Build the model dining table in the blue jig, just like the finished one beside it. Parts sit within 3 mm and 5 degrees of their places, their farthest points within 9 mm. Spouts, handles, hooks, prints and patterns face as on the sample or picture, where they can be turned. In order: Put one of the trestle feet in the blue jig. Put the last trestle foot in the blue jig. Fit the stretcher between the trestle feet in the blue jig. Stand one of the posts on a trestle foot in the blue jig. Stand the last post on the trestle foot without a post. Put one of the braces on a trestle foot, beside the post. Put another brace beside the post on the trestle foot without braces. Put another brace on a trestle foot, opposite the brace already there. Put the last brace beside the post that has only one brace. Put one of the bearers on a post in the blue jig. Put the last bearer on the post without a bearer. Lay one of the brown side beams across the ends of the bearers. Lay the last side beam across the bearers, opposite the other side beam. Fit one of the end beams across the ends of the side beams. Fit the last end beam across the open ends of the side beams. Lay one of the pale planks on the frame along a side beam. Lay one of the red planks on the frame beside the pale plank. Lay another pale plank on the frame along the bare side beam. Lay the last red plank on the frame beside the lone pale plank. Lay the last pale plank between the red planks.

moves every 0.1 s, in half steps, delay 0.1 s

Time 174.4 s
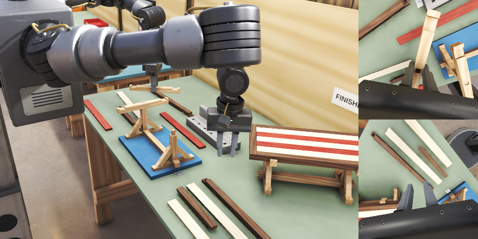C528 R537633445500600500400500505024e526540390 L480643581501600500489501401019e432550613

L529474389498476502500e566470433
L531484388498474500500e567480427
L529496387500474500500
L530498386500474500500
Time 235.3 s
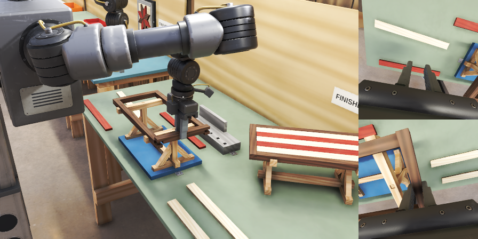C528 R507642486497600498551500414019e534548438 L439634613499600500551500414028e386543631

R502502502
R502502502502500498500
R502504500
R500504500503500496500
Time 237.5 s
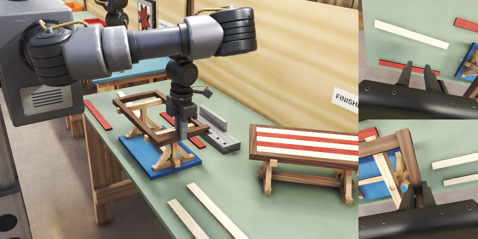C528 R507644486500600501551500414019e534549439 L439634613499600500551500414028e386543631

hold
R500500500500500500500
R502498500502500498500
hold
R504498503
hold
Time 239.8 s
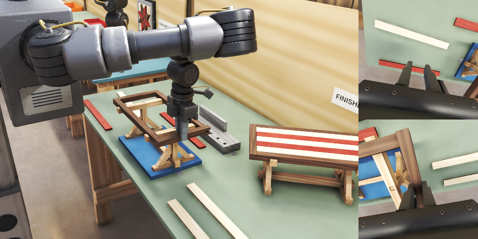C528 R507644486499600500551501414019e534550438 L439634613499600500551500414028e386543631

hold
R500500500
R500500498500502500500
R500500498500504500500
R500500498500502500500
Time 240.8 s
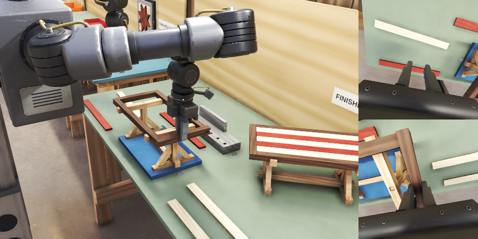C528 R507644487499600500551501414019e534550438 L439634613499600500551500414028e386543631

hold
R498500498
R499502496500500498500
R497504495
R496504497
R496506497
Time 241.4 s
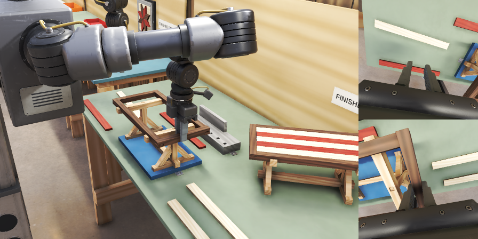C528 R507645486500600500551501414019e534550438 L439634613499600500551500414028e386543631

R498506500
R498508500
R498510500
hold
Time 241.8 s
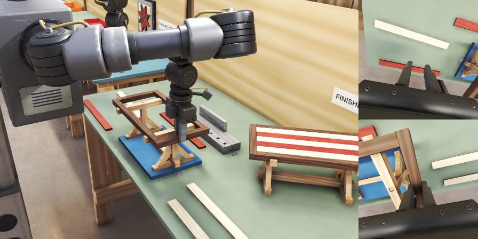C528 R506645486500600500551500414019e534551439 L439634613499600500551500414028e386543631

hold
R500506500
R500504500
R500502500
R500500500
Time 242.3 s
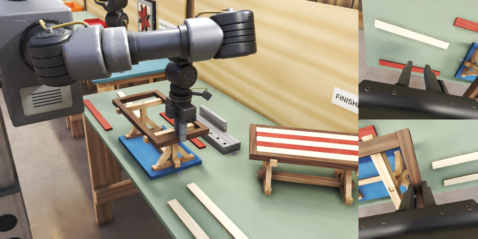C528 R506645486500600500551500414019e534551439 L439634613499600500551500414028e386543631

hold
hold
R500500500500500500510
R500500500500500500509
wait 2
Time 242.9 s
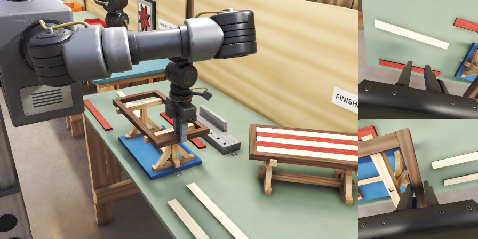C528 R506645486500600500551500414029e534551439 L439634613499600500551500414028e386543631

hold
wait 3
R500490500
R498476498
R499462496500498500500
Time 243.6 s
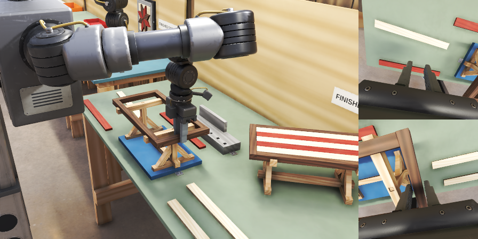C528 R506645486500600500551500414028e534550439 L439634613499600500551500414028e386543631

R500458492500492500516
R502464480500480500500e496466479
R502478468500470500500
R504490458500462500500
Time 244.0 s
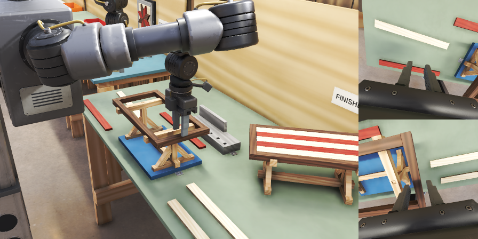C528 R506637484500600500558500419044e534543434 L439634613499600500551500414028e386543631

R502498456500460500500
R503504454500458500500
R502508456500458500500
R502512456500458500500
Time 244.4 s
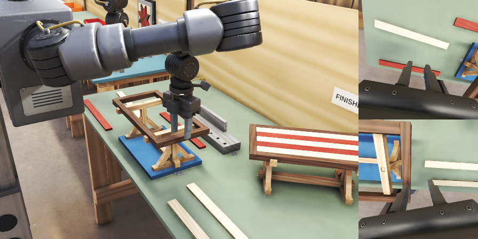C528 R507636476500600501576500435044e534543427 L439634613499600500551500414028e386543631

R502516456500458500500
R502522456498458500500
R504526456500458500500e496518465
R502530456500458500500
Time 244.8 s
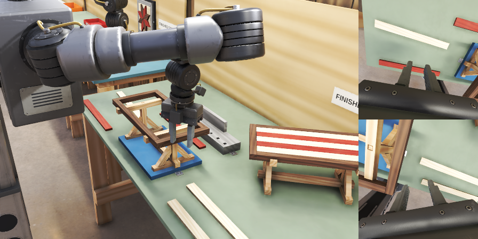C528 R507639467500600500591500459044e535547419 L439634613499600500551500414028e386543631

R504534458500460500500
R502536456500458500500
R502538456500458500500
R502536456500458500500
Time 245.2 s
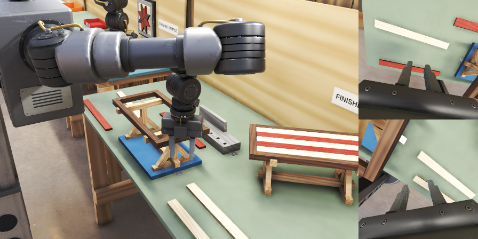C528 R508647458500600500599500490044e534553408 L439634613499600500551500414028e386543631

R502538456500458500500
R502536456500458500500
R502538458500458500500
R502536458500458500500
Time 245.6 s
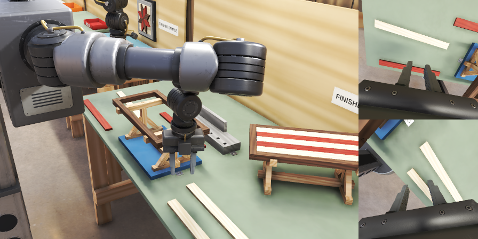C528 R508654449499600500598501518044e532560399 L439634613499600500551500414028e386543631

R504536458500460498500
R503532460500464498500e486518455
R500528465500468500500e486514465
R502518478500478500500
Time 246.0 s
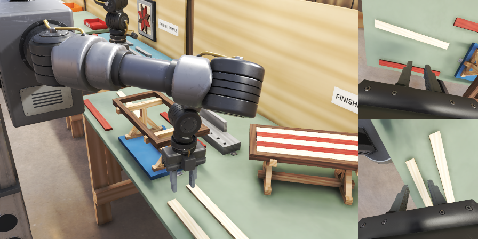C528 R509660442500600500591500541044e529564392 L439634613499600500551500414028e386543631

R501512486500486500500
R501506494
R498502498500496500500
hold
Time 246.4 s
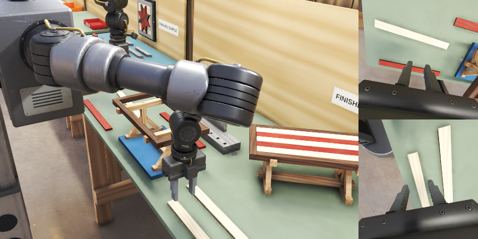C528 R509663439500600500586500551044e528565388 L439634613499600500551500414028e386543631

hold
hold
R505504493
R512508482
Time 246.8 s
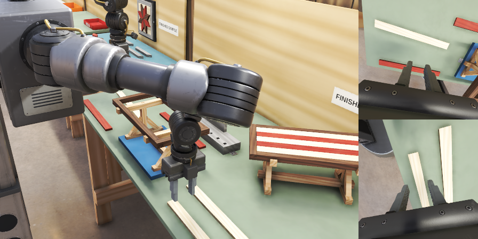C528 R509663439500600500586500552044e528565388 L439634613499600500551500414028e386543631

R523518462
R533526445
R539532432
R542534429
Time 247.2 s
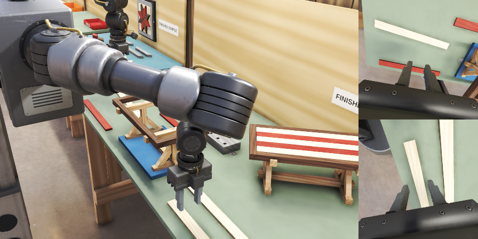C528 R514667431500600500586500552044e524567381 L439634613499600500551500414028e386543631

R538536436
R529538453
R518542471e492510490
R509544483e501512504
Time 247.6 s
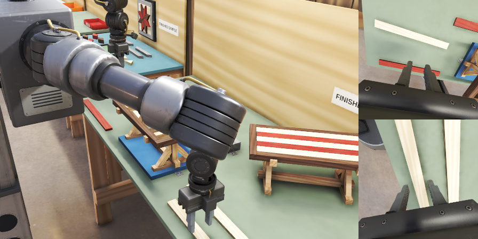C528 R520674419499600500586500552044e517569370 L439634613499600500551500414028e386543631

R503536494
R500526498
hold
hold
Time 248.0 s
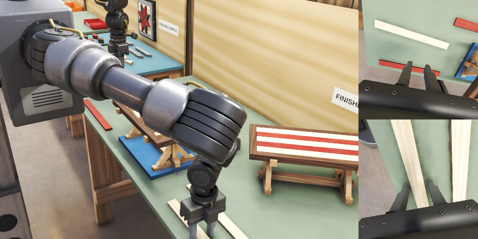C528 R521681418500600500586500552044e518571371 L439634613499600500551500414028e386543631

hold
R500500500500502500460
R500500500500502500460
R500500500500500500460
R500500502500500500460
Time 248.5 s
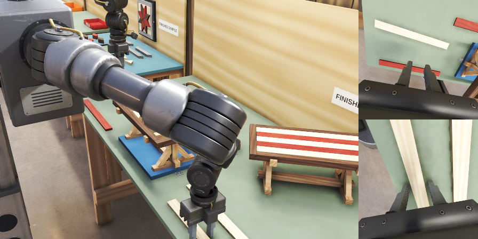C528 R521681418500600500586500551033e518571371 L439634613499600500551500414028e386543631

hold
R500500500
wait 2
R500488500
R500476500
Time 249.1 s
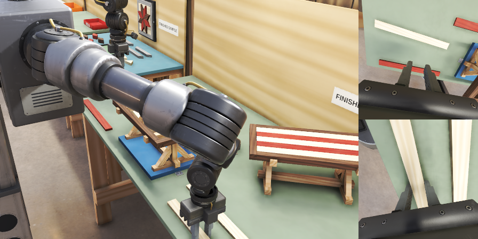C528 R521681418500600500586500551029e518571371 L439634613499600500551500414028e386543631

R499458506
R498446512
R497428528
R495414540
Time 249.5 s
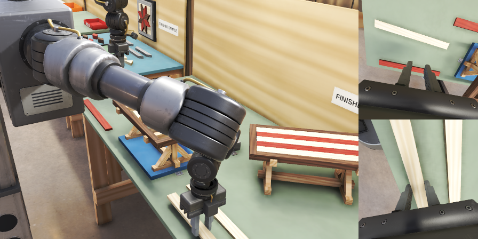C528 R521673419500600500586500551029e517567370 L439634613499600500551500414028e386543631

R493402550
R492398553e524450533 Le500502500
R492392555e525442539
R494396556e526436548
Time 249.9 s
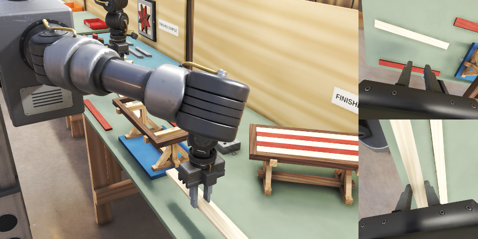C528 R520656428500600500586500551029e520561373 L439634613499600500551500414028e386543631

R491410557e525434551
R491428561e527434564
R486456563e527452570
R485476568
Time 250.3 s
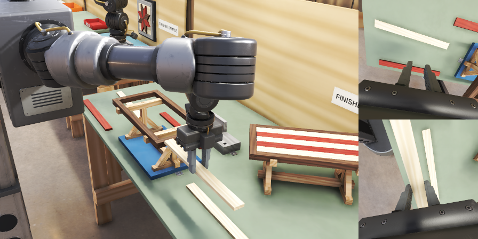C528 R518637440500600500586500551029e526546386 L439634613499600500551500414028e386543631

R476494583
R469498600
R461500613
R458498616e520486644
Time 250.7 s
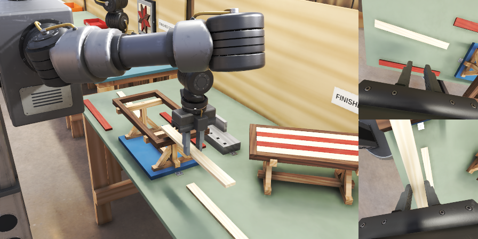C528 R514635454500600500586500551029e531544402 L439634613499600500551500414028e386543631

R452498613e508484644
R449498608500500500500
R444498605
R438498604
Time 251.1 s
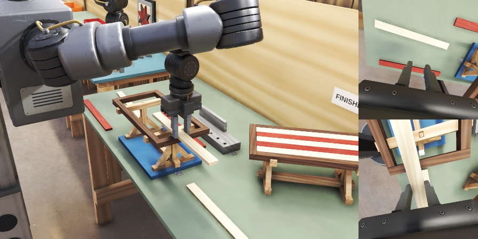C528 R504635479500600499586500551029e533541437 L439634613499600500551500414028e386543631

R434498602500498498500
R429498599e462494629
R423498593e450494627
R420498589500500500500
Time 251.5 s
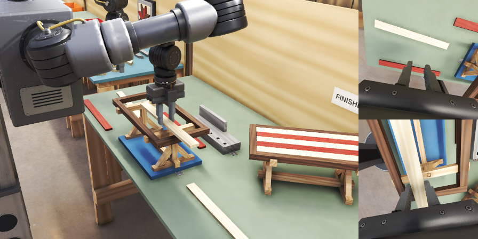C528 R491635499501600499586500551029e526540463 L439634613499600500551500414028e386543631

R424498579
R430500568
R443502552
R458506539
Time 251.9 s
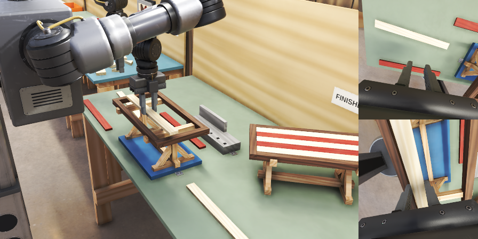C528 R478635513501600498586500551029e518541477 L439634613499600500551500414028e386543631

R477510524
R490514512
hold
hold
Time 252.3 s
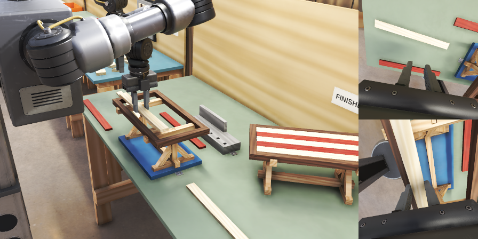C528 R472637519501600499586500551029e514543484 L439634613499600500551500414028e386543631

R500500498
hold
hold
R498506498
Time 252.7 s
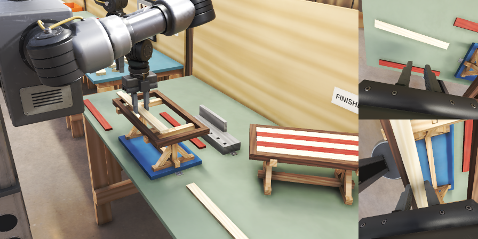C528 R472637519501600499586500551029e514543484 L439634613499600500551500414028e386543631

R499512496498502500500
R501516496
R500514498
R500512500
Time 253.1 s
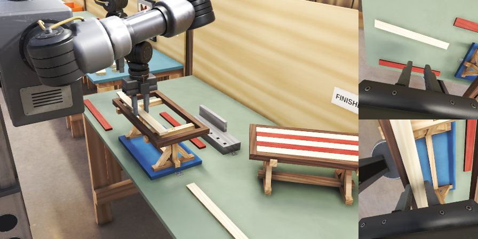C528 R472639519501600498586500551029e514545485 L439634613499600500551500414028e386543631

R500508500
R500504502
R497500504
R495500503502500500500
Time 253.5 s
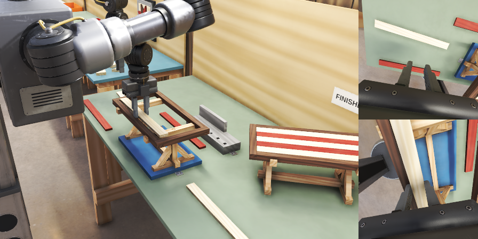C528 R472641519501600498586500551029e514546485 L439634613499600500551500414028e386543631

R496500499
R498502498504498503500
R499500496
hold
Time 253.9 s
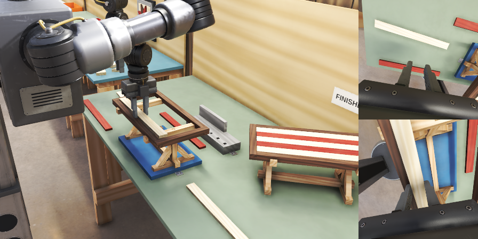C528 R471641519500600499586500551029e514547485 L439634613499600500551500414028e386543631

hold
hold
R500500500500500500510
R500500500500500500509
hold
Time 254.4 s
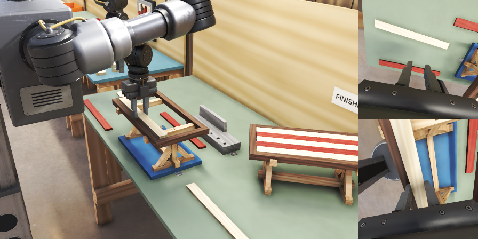C528 R471641519500600500586500551037e514547484 L439634613499600500551500414028e386543631

hold
hold
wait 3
R500490498 L499504496500506500516
R503480496 L496508491500512500500
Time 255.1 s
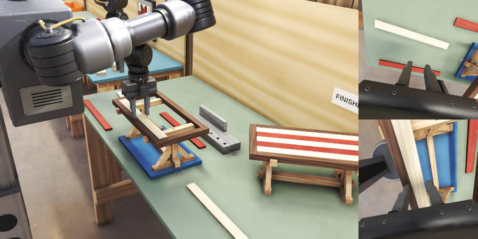C528 R471641519500600500586500551038e514547484 L439634613499600500551500414028e386544631

R510474488500504500500 L491514482500522500500
R521476475500506500500 L486520475500532500500
R539484456500510500500 L486524469500538500500
R554492439500512500500e541488432 L487524469500540500500
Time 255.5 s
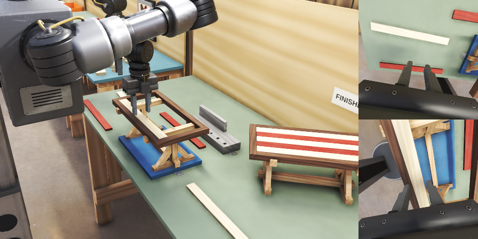C528 R473637516500600500587500549038e516544481 L437637610499600500539500408030e386545631

R569498423500514500500e552490410 L488524467500540500500
R577498415500516500500e552492396 L486526467500542500500
R578498411500518500500e550496385 L486526469500540500500
R578496411500518500500e543498380 L484526468498540500500
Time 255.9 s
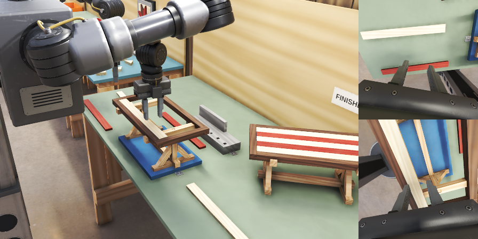C528 R485636503500600500591500541038e525542465 L435642604499600500512500401044e388547631

R577496413500518500500e536496374 L486526469498540500500
R579496413500518500500 L485526471500542500500
R580498411498518500500 L484526468500542500500
R580498411498518500500 L486526469500540500500e516514499
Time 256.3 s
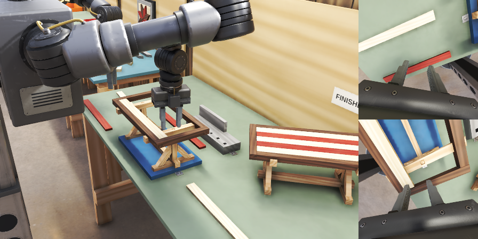C528 R501635486500600500595500530038e533541440 L432647598499600500484500401044e390551632

R577498413500518500500 L486526469500540500500e518510499
R579496413500518500500 L485526471500540500500
R579496413500518498500 L486524469498540500500
R577498413498518498500 L486526469498540500500
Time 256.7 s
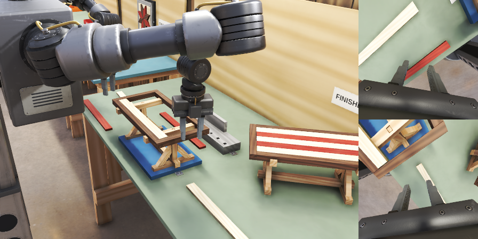C528 R518635466499600500599500516038e533543409 L429653591499600500454500411044e395555631

R570496420500518500500 L486526469500540500500
R564496429500516500500e477504427 L483526470500540500500
R553498443500512500500e480500443 L485526471500540500500
R543498455498508498500 L485524471500540500500
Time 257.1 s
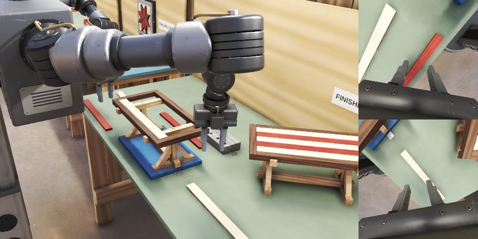C528 R530634452499600500600501506038e529544395 L426657586500600500434500425044e398558630

R528498469498506500500 L487524473500536498500
R518498481 L488520477498532498500
R508500491500502500500 L491514484498522500500
L496508489500514500500
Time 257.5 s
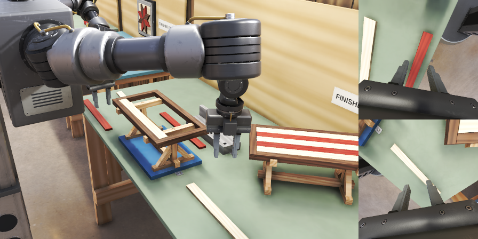C528 R537634445499600500600501501038e527545389 L423662581500600500418500443044e401564630

L499504496500506500500
hold
L500500500
hold
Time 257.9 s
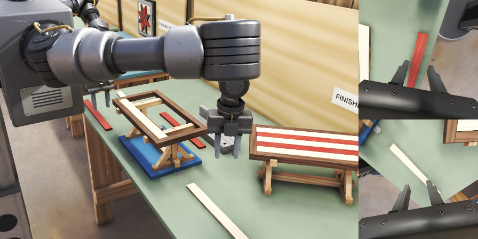C528 R537634445500600500600500501038e527545389 L423663579500600500414500449044e402565629

hold
L495504507
L488508518
L477518538e435516512
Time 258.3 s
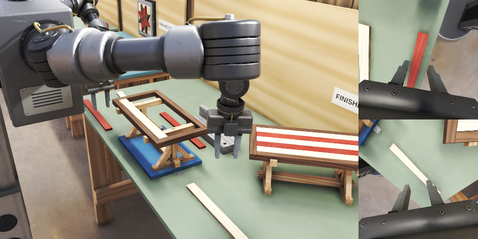C528 R537634445500600500600500501038e527545389 L422664580500600500414500449044e402565629

L467526555e405522517
L459532568
L456534571
L464536560
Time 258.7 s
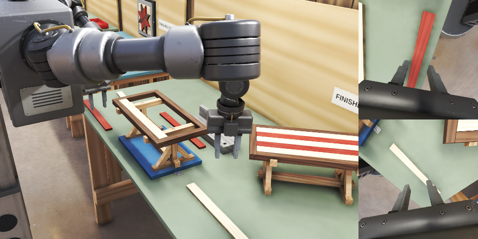C528 R537634445500600500600500501038e527545389 L416669591500600499414500449044e385569632

L473538548
L482542531502500500500
L491544517
L497536506
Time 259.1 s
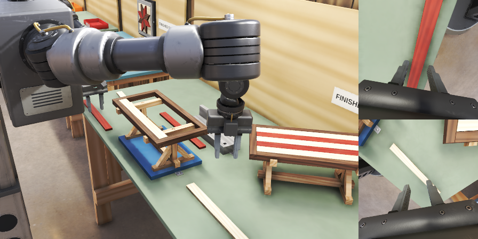C528 R537634445500600500600500501038e527545389 L411677600500600500414500449044e373571633

L500524500
L500512500
hold
hold
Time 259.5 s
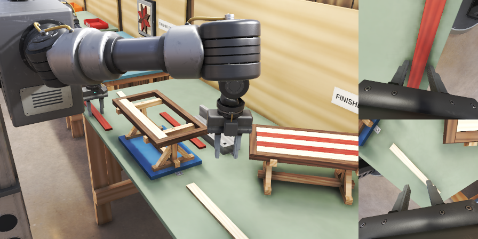C528 R537634445500600500600500501038e527545389 L411681600500600500414500449044e373574632

L500498500500500500460
L500500500500500500460
L500500500500500500460
L500500500500500500467
hold
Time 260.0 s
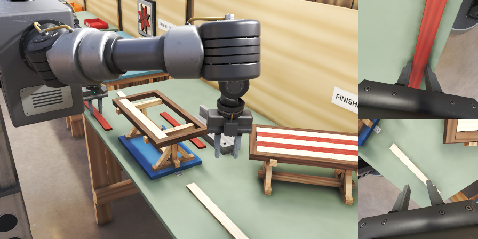C528 R537634445500600500600500501038e527545389 L411681600500600500414500449029e373574632

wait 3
L500488500
L500476500
L502460498
L503448496
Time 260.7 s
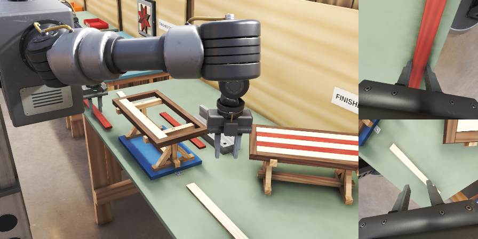C528 R537634445500600500600500501038e527545389 L411678600500600500414500449029e373573632

L510428492e503458505
L516412489
L523396488
L525390486
